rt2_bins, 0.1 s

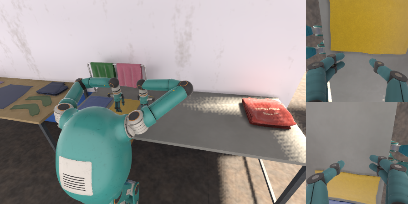R 399 -172 964, 15 0 -99, -99 0 -15, 60, tips 0 -39 145, 12 38 147, -12 38 147. L 399 30 963, 14 0 -99, 99 1 14, 59, tips 0 39 145, 12 -38 146, -12 -38 146. Base. Camera -531 -503 1683, 80 23 -55, 24 -97 -6

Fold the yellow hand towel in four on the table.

0 130 131 127 128 128 128 134 128 128 128 128 128 128 128 128 128 130 131 127 128 128 128 134 128 129 128 128 128 128 128 128 128 128 128 128
